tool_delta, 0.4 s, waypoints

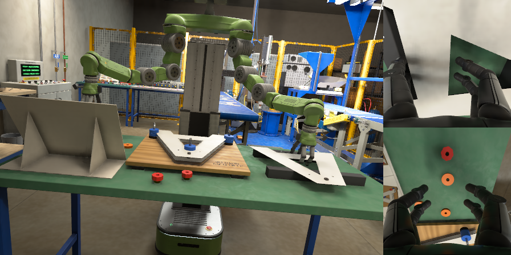R -486 242 1260, 0 100 0, 4 0 100, 72, tips 18 -44 147, 18 44 147, -18 44 147, -18 -44 146. L 552 367 1139, 0 99 11, -3 11 -99, 91, tips 18 23 146, 18 -84 142, -18 -84 142, -18 23 146. Base. Camera 402, 2 21 98, 100 -8 0

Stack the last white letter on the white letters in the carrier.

R500500500500500500501t500499500i500500500m500500500r500500500 L500513499499500500487t500500500i500504502m500505503r500500500 B500500500
